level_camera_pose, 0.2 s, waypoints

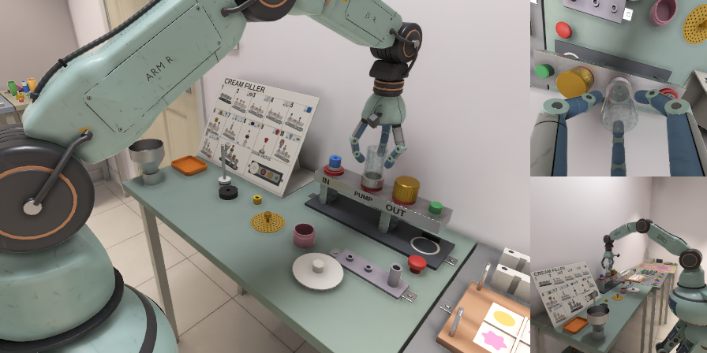R 260 334 713, 1 100 0, -49 0 87, 54, tips 0 -35 146, 30 17 147, -30 17 146. Base. Camera 519, 0 48 88, 100 0 0
R565584428501600500451500587054t500500500i500500500m500500500 B500500500

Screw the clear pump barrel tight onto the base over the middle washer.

R565584428501600500415501552054
